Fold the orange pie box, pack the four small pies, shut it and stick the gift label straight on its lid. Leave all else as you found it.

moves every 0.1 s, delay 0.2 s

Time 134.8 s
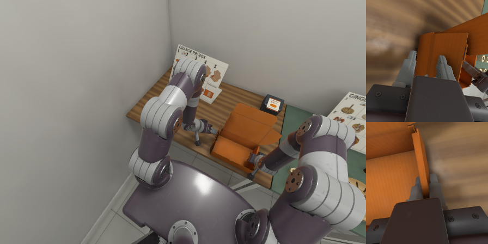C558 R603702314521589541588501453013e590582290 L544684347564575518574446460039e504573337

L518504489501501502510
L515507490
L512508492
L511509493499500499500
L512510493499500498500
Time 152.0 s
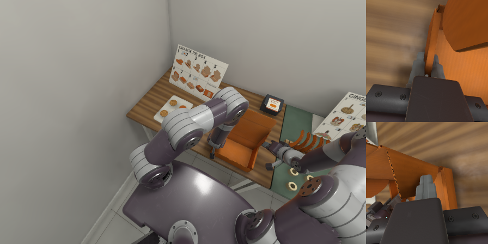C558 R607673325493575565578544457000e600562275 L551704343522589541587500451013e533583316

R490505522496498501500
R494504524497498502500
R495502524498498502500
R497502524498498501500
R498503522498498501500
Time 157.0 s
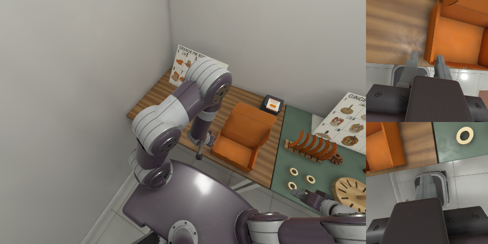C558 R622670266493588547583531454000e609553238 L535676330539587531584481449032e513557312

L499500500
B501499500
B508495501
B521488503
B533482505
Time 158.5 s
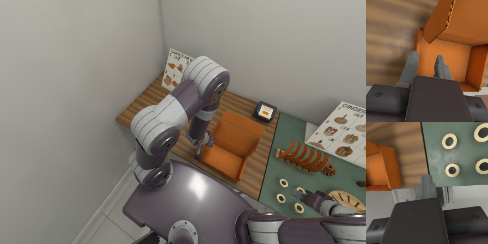C558 R622670266494588547583531454000e610552238 L535676331540587531583480449032e513557314

hold
hold
L482499504500500504540
L467500511499500508540
L453500518498499512539
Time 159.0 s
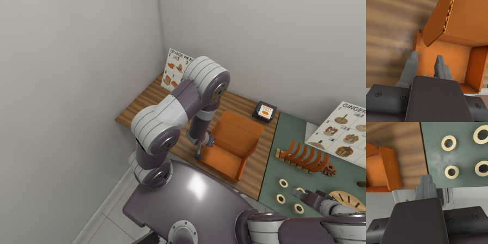C558 R622670266493588547583531454000e608553238 L534676331538587531584481449032e512557313

L442501524498499515500e465491515
L440502531496499516500e463494518
L441503536494498515500e465497521
L445506539493498513500e468502525
L449509539493497510500e471508526
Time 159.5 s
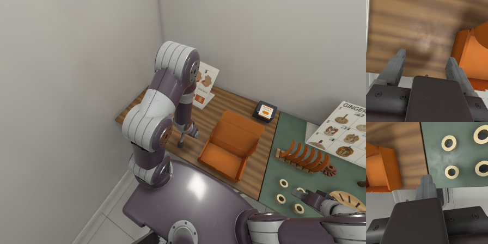C558 R622670266493588547583531454000e608552238 L506677343516595525586498450076e496553322

L458509534496492506500
L468508526500486502500
L472508521503483499500
L473509519503483499500
L473510520503483499500
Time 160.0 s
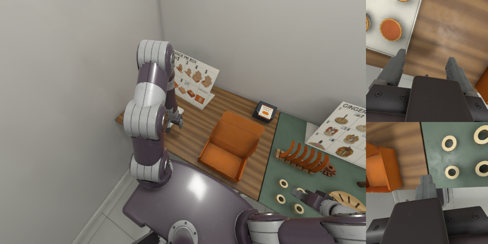C558 R622670265493588546583531454000e609553237 L485682360504598518593503463076e481557334

L473511520503484499500
L473511520502483498500
L475511518502484498500
L479509515502487499500
L484506511502490499500
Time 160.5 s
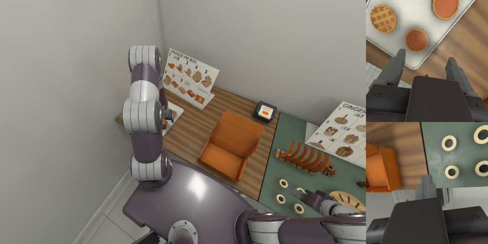C558 R622670265493588547583531454000e609553237 L471689371501597522600501494076e472564341

L491502506
L496500502501498500500
hold
hold
hold
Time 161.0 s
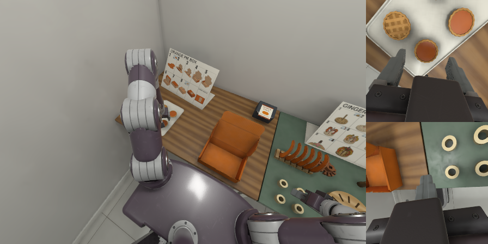C558 R622670265493588546583531454000e609553237 L465692375499597524600499507076e467568343

hold
L500499499
hold
hold
L500499499
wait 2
L500508500
L500517501500500500497
L501526502
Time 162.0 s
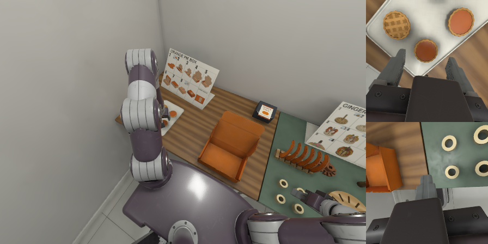C558 R622670265493588546583531454000e609553237 L466691375499597524600500506076e468568343

L501532502
L500528500
L500520499
L500510499
L499502499
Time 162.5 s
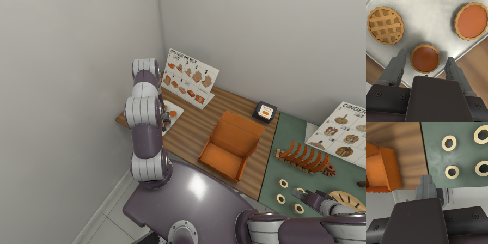C558 R622670265493588546583531454000e609553237 L466705376499597524600500506073e468581349

hold
L500500499500500500497
hold
L499499499500500500497
hold
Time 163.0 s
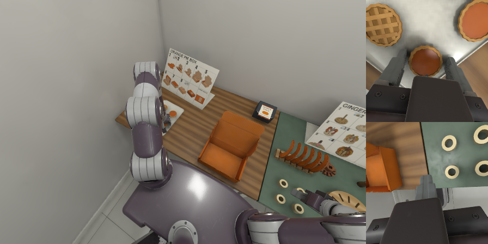C558 R622670265493588546583531454000e609553237 L466708376499597524600500506070e468584351

L500499499500500500497
hold
L499499499500500500497
L499499499
L500499499500500500497
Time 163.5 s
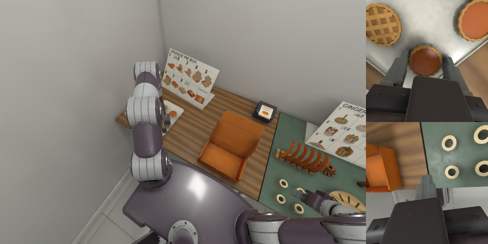C558 R622670265493588546583531454000e609553237 L466708376499597524600500506064e468584351

hold
L499499499500500500497
hold
hold
hold
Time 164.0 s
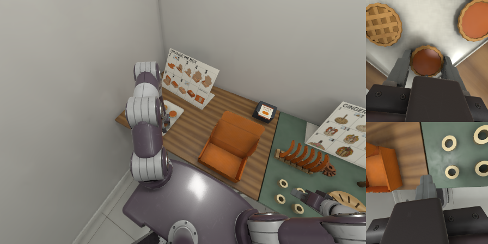C558 R622670265493588546583531454000e609553237 L466708376498597524600500506057e468584351

hold
L500493500
L500486500
L499480499
L499477499
L500479499
L500484500
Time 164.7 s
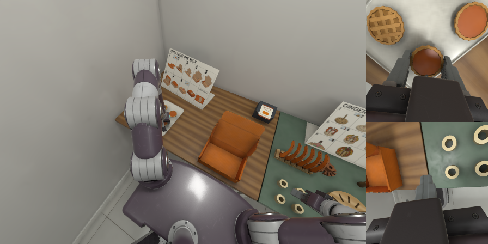C558 R622670265493588546583531454000e609553237 L466703376498597524600500506057e468579349

L499491500
hold
hold
hold
L510488492499504500500
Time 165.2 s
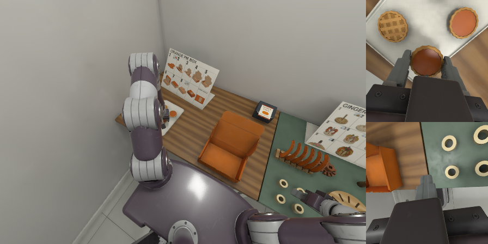C558 R622670265493588546583531454000e609553237 L466696376498597524600500506057e468573346

L521477484498507500500
L532468476497510500500
L540465472496513500500
L536475477495515501500
Re499500500 L529489483495516501500e519488496
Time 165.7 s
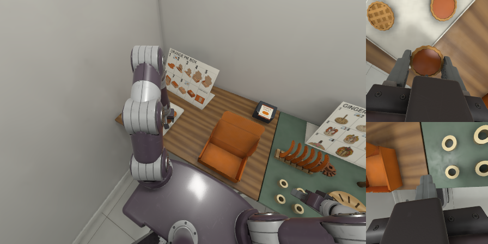C558 R622670265493588546583531454000e609553237 L477685368501598521600500494057e474564340

L527497487495516501500
L526500488495515501500
L521501489496513501500
L515501491498510501500
L512500492498508500500
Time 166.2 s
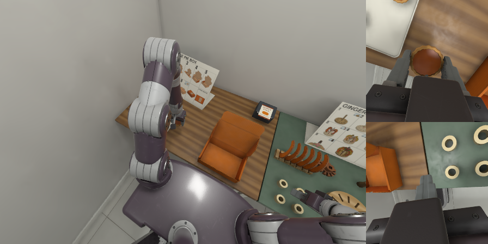C558 R622671265493588546583531454000e609553237 L492681361502599512594502466057e485557335

L512499492498507500500
L515500490497510500500
L520500488496513501500
L524500481497512501500
L527500471498508500500
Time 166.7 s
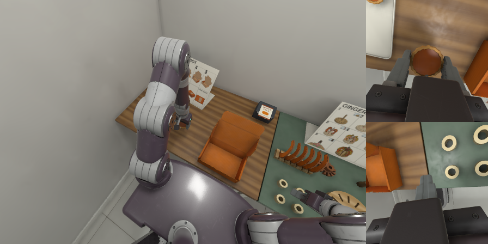C558 R622671265493588546583531454000e609553237 L500681356503600507586501449057e491556335

L524500465
L517500465500499499500
Re501500500 L512500467501496498500e508500474
Re502500500 L512500468501495498500e502502465
Re502500500 L520501461501495497500e503504457
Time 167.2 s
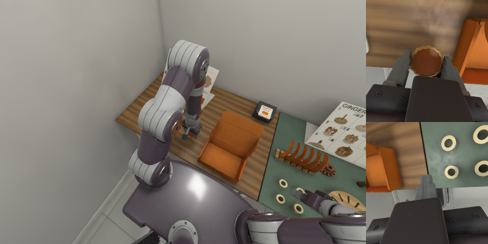C558 R622671265493588546583531454000e608553237 L512682340503600505582500442057e502556329

Re503500500 L531501452501495496500e509505451
L543502452503496496500
L552503459505498496500
L557504464505500496500
L559504466506500496500
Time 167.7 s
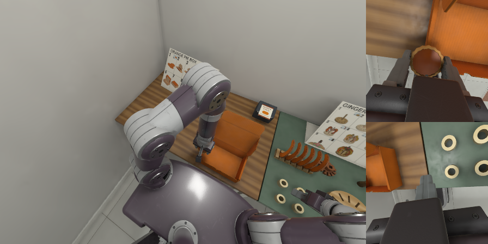C558 R622670266493588546583531454000e610552238 L529683318507599511586500449057e512557308

L559504479505500496500
L560506497503500497500
L551517517
L539529533500500498500
L525530530
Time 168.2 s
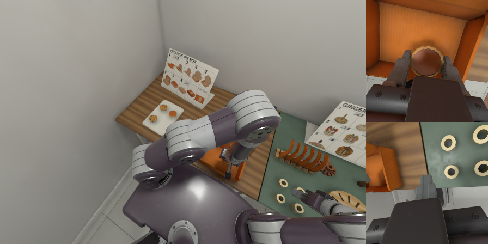C558 R621670266493588547583531454000e609552238 L560688309511597521586501449057e535563293

L510523514
L502519503
L500519500
L500517500
L500513501
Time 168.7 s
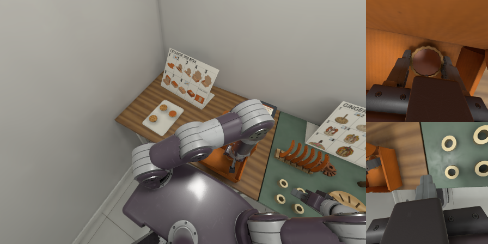C558 R621670265493588547583531454000e609552238 L568703317512597520586500449057e543578300

L499507501
L499502500
hold
hold
hold
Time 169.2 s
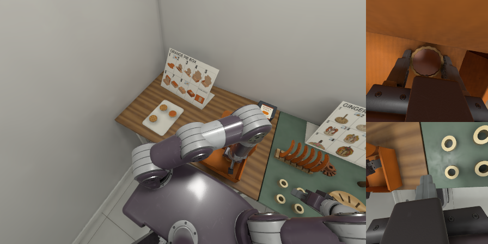C558 R621670266493588546583531454000e609552238 L569708317512597521586500449057e545584301

hold
hold
L498499500
hold
hold
L498500500500500500513
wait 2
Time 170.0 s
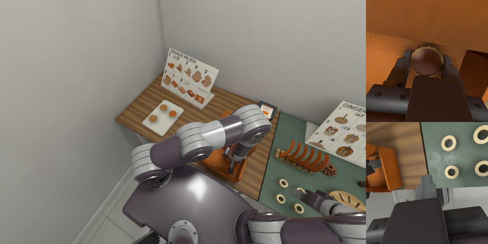C558 R621670266493588547583531454000e609552238 L569708317512597521586500449057e545584301

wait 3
L498497499
L498491500
L498485500
L498478500
L496474497
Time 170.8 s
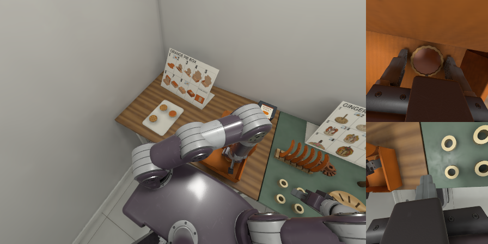C558 R621670266493588547583531454000e609552238 L568706318512597521586500449070e545583301

L491472489
L482471479
L467472470
L453475473
L441484496497500501500
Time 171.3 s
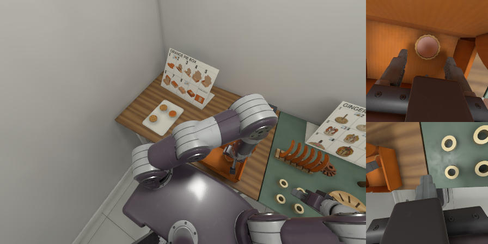C558 R621670266493588546583531454000e609552238 L565692313512597521586500449070e539569296

L435492518493500503500
L434495531492500504500
L438496537492500504500
L443496542494501504500
L449496548496503505500
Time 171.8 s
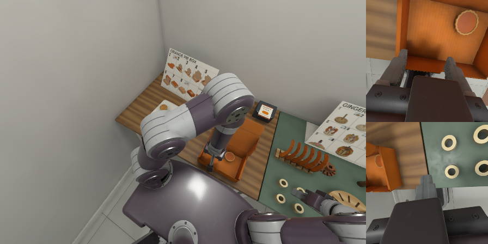C558 R621670266493588547583531454000e609552238 L535683314510599513586498449070e519558302

L459497555498505505500
L464499560499506505500
L463501557500505504500
L463499549501500503500
L468498533503492501500
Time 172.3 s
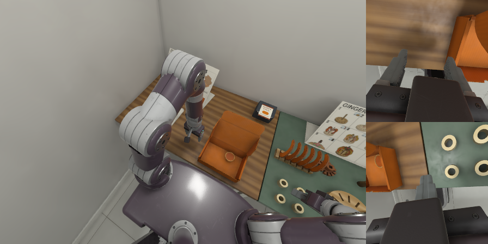C558 R622670266493588547583531454000e609552238 L512680342505600504582499443070e499557322

L471499521505485500500
L472499515505483499500
L472499513505483498500
L471500513505482498500
L469501513505482499500
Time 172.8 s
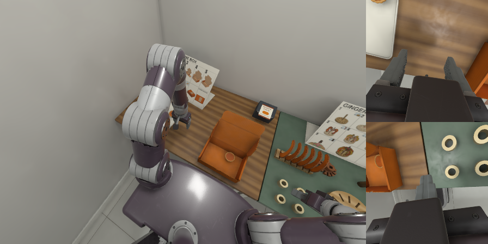C558 R622670265493588547583531454000e609552237 L496680359504600509590501457070e487558330

L469502513505483499500
L466504515505483499506
L453509521504482499500
L441514528503482500500
L436518531503483500500
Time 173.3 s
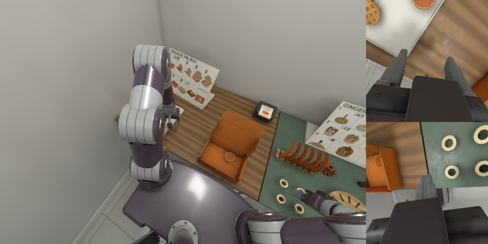C558 R622670265493588547583531454000e609552237 L481681366502598519599500488075e477559332

L438518530503483501500
L449515524503486501500
L463511516503490501500
L480505506502495501500
hold
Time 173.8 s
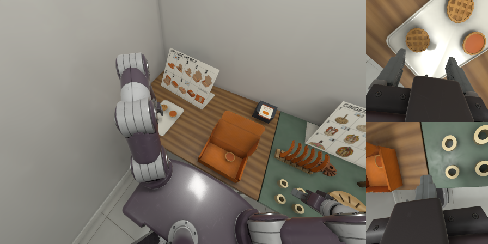C558 R622670265493588546583531454000e610552237 L452690382496597522598499519076e460570340

hold
hold
hold
L499508502
L500517504500500500497
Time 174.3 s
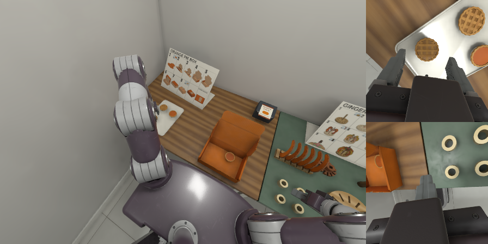C558 R622670265493588546583531454000e610552237 L447691384494597524597500523076e457572341

L501526504
L501532503500501500500
L500528501
L500520500
L500510499
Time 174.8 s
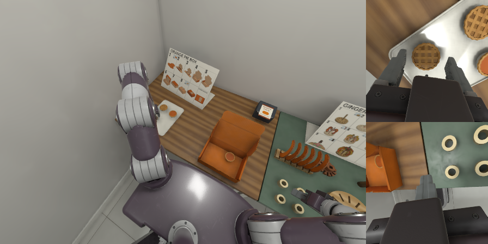C558 R622670265493588546583531454000e610552237 L447702386494597523597500523073e457582346

L500503498
hold
L500499499501500500497
hold
L500499500500500500497
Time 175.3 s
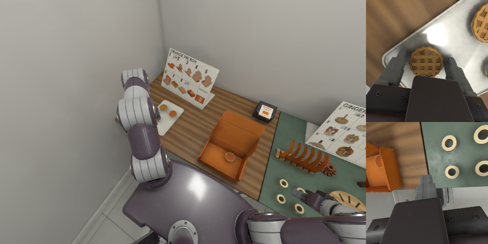C558 R622670265493588546583531454000e610552237 L447708386494597523597500523073e457588346

hold
L500499499500500500497
hold
L499499499500500500497
hold
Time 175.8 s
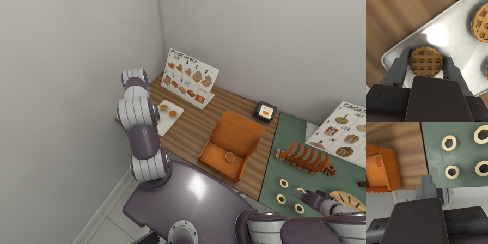C558 R622670265493588546583531454000e610552237 L447708386494597524597500523064e457588346

L500499499500500500497
hold
L500499499500500500497
hold
hold
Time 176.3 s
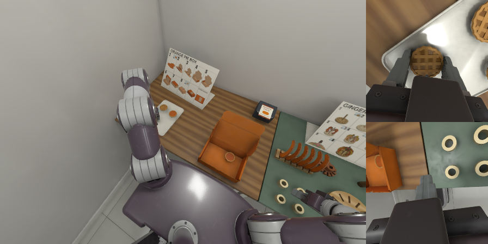C558 R622670265493588546583531454000e610552237 L447708386494597524597500523058e457588346

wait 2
L499493500
L499487500
L500480499
Re500501500 L500476498e500478498
L500479498e500481498
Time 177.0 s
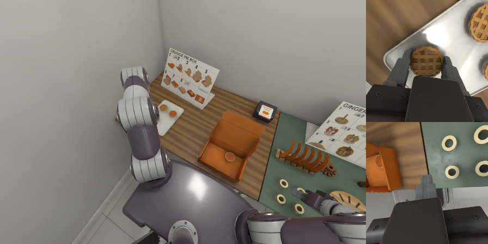C558 R622670265493588546583531454000e610552237 L447705386494597524597500523057e457585346

L499484499e500486498
Re501499500 L499491500e499493500
hold
hold
hold
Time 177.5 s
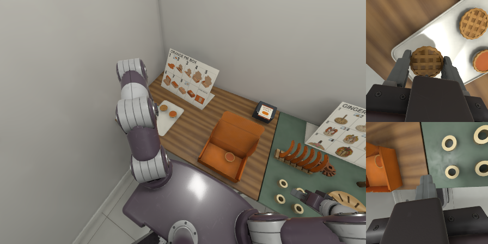C558 R622671265493588546583531454000e610553237 L447697386494597524597500523057e457577345

hold
hold
L500499498
L501499498
hold
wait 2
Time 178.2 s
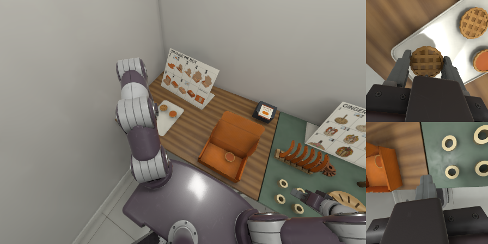C558 R622671265493588546583531454000e610553237 L447697386494597523597500523057e457577345

L509488492499502499500
L521476484498505499500
L533468476497508499500
L541465471496511499500
L540474474496514500500
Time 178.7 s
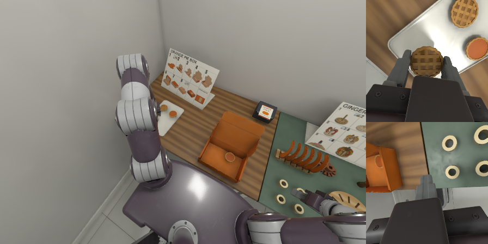C558 R622671265493588546583531454000e610553237 L454690381496598522598500518057e460572342

L536487480496516501500
L534496484496517501500
L534499484496517501500
L535499482496517500500
L535499482496517500500
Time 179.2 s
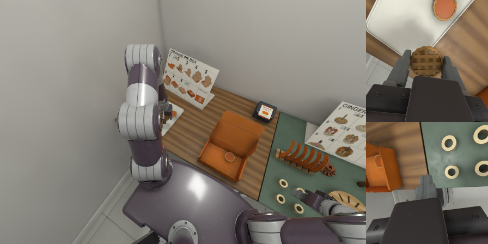C558 R622671265493588546583531454000e610553237 L474681370500599516599502489057e472560334

L535499482496517501500
L535499483496517501500
L535500482496517500500
L534500481496517500500
L532500478497516501500
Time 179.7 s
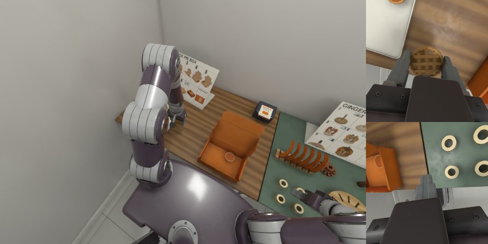C558 R622671266493588546583531454000e610553238 L493681361502600509591502458057e484559332

L530500472498514500500
L529501457499505499500
L529502444500496497500
L530503438501493495500
Re499500500 L532505437501492495500e521503456
